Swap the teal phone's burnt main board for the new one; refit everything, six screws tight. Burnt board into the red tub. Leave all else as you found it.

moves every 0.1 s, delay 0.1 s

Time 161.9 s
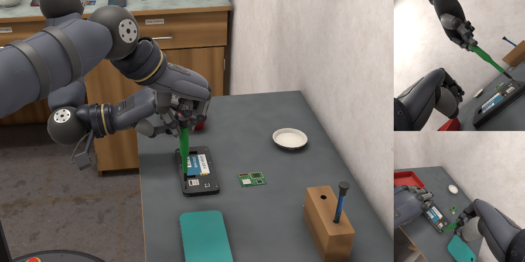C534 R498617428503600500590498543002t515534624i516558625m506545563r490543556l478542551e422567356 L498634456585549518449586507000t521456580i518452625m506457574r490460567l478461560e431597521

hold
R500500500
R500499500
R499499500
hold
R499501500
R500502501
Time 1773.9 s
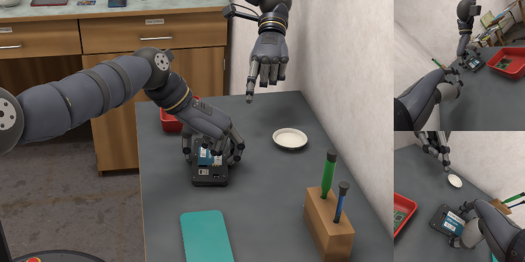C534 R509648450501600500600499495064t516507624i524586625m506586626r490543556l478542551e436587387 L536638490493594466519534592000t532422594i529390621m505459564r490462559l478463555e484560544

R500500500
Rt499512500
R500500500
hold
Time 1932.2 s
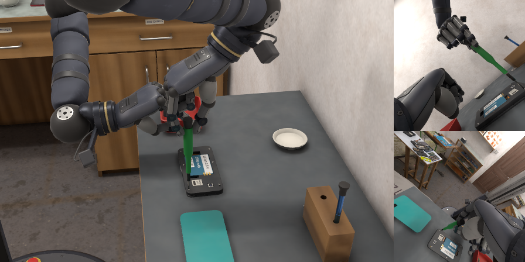C534 R500617428497600501403498476001t515537624i516562625m507545563r490543556l478542551e477539384 L499632456585549519449586506000t521456581i517452624m506456574r490460566l477462560e434597521

R500503500500507500500
R500503500500515500500
R500503499500525500500e493503488
R501503498500532500500t504519493
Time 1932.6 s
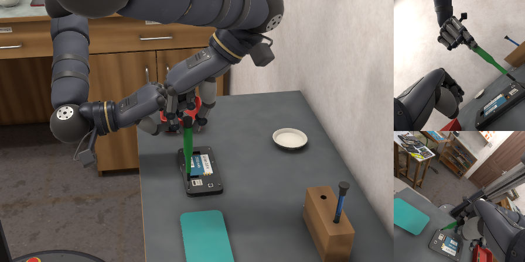C534 R500617428498600501400498491001t515537624i516562625m507545563r490543556l478542551e476539383 L499632456585549519449586506000t521456581i517452624m506456574r490460566l477462560e434597521

R500503498500535500500
R500503498500535500500e484503476
R500503498500536500500
R500503498500535500500
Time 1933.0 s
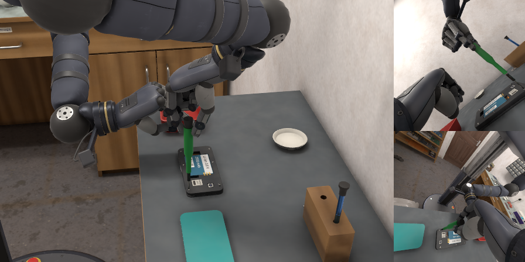C534 R500617427499600502411498546001t516537624i516562625m507545563r490543556l478542551e469541373 L499632456585549519449586506000t521456581i517452624m506456574r490460566l477462560e434597521

R499503498500528500500e484500479
R499503499501520500500
R500503500500512500500
R500503500
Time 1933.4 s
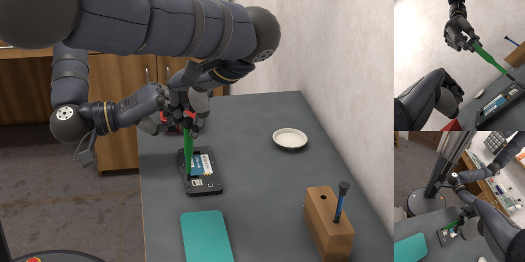C534 R500617427500600503429498570001t516537624i516562625m507545563r490543556l478542551e464540367 L499632456585549519449586506000t521456581i517452624m506456574r490460566l477462560e434597521

R500503500500501500500
hold
R499503499500501500500
R499503499500507500500
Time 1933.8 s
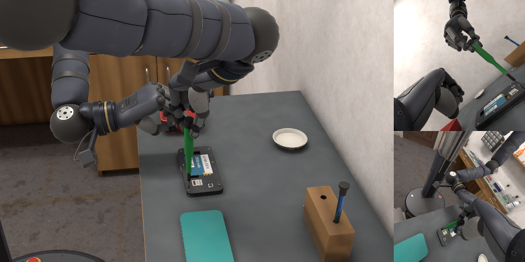C534 R500617427500600503431498572001t516537624i516562625m507545563r490543556l478542551e463540366 L499632456585549519449586506000t521456581i517452624m506456574r490460566l477462560e434597521

R499503499500515500500
R499503499500524500500
R498503498500531500500e479497479
R498503498500535500500
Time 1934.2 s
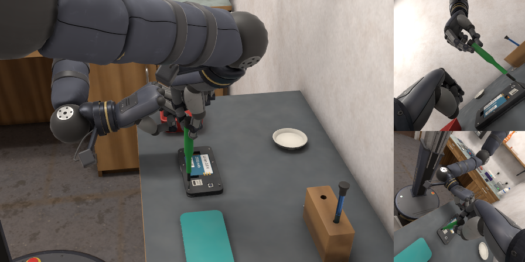C534 R500617427501600503452498588001t516537624i516562625m507545563r490543556l478542551e459541362 L499632456585549519449586506000t521456581i517452624m506456574r490460566l477462560e434597521

R498503498500536500500
R498503499500536500500
R498503499500534500500e482491484
R499503500500528500500
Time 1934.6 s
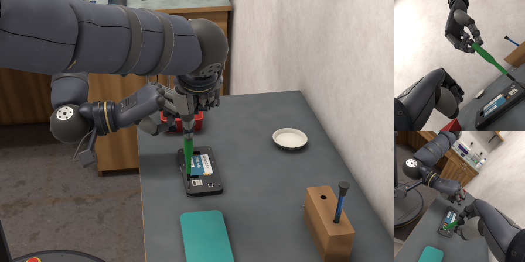C534 R499617426502600501507498600001t516537624i516562625m507545563r490543556l478542551e448537351 L499632456585549519449586506000t521456581i517452624m506456574r490460566l477462560e434597521

R499503500500521500500
R499503500500512500500t502519492
hold
hold
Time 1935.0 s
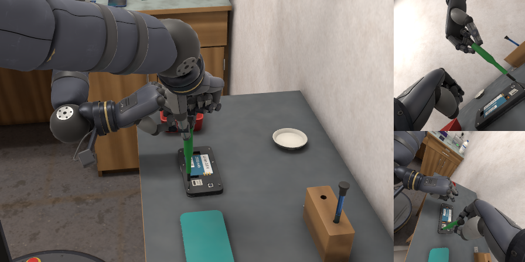C534 R499617427503600501527498596001t516537624i516562625m507545563r490543556l478542551e446535350 L499632456585549519449586506000t521456581i517452624m506456574r490460566l477462560e434597521

hold
R500501499
R499500499
R500498499
R500496500500498500500
R500496501500488500500
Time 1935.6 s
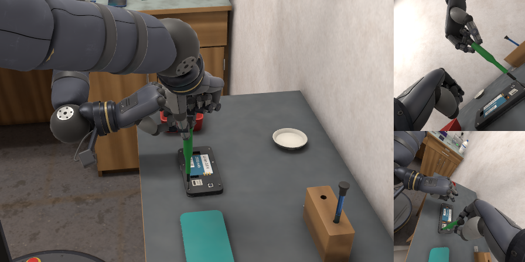C534 R499616426502600501526498596001t516537624i516562625m507545563r490543556l478542551e446535349 L499632456585549519449586506000t521456581i517452624m506456574r490460566l477462560e434597521

R500499501500476501500
R501501501500462501500
R502500502500450500500e531508526
R502499502500445500500
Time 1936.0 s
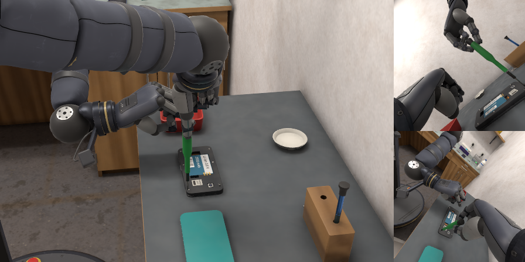C534 R499616426501600502474498597001t516537624i516562625m507545563r490543556l478542551e454538356 L499632456585549519449586506000t521456581i517452624m506456574r490460566l477462560e434597521

R502499502500444500500
R501500502500443500500t501519493e537502540
R501500502499443500500
R501500502499444500500e530496541
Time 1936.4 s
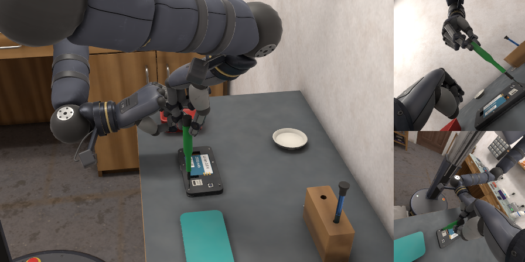C534 R500616427499600503416498555001t516537624i516562625m507545563r490543556l478542551e465540367 L499632456585549519449586506000t521456581i517452624m506456574r490460566l477462560e434597521

R500500502499446500500
R500499501499455500500
R500500500499467500500
R500501499499482499500e506494509
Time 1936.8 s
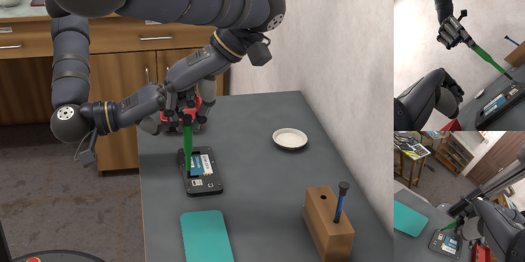C534 R500616428497600502402498482001t516537624i516562625m507545563r490543556l478542551e476539383 L499632456585549519449586506000t521456581i517452624m506456574r490460566l477462560e434597521

hold
R500501500
hold
R500501500
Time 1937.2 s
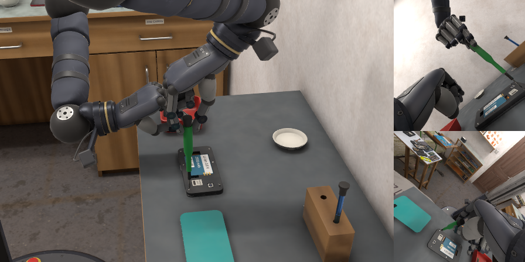C534 R500616428498600501403498477001t516537624i516562625m507545563r490543556l478542551e477537384 L499632456585549519449586506000t521456581i517452624m506456574r490460566l477462560e434597521

hold
hold
R499500500
hold
R499500500
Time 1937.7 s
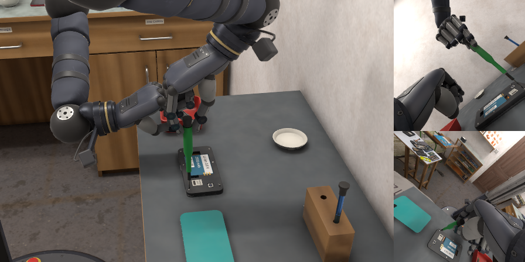C534 R499616428498600501403498477001t516537624i516562625m507545563r490543556l478542551e477537384 L499632456585549519449586506000t521456581i517452624m506456574r490460566l477462560e434597521

hold
R499501500
hold
R500500500
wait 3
